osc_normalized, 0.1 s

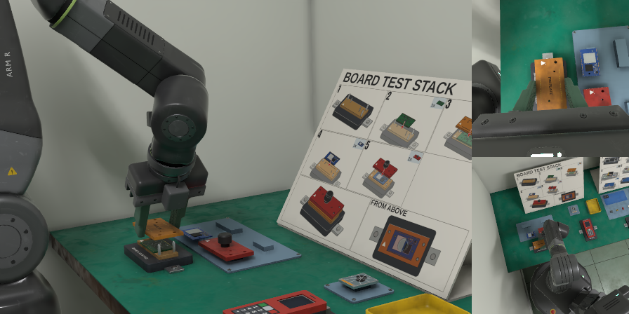R 293 -88 56, 28 45 -85, 85 -52 1, 47. Camera -600 -779 392, 84 51 -20, 51 -86 -4

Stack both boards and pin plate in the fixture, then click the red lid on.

[0.000, 0.002, -0.002, 0.000, 0.000, 0.000, 0.31]
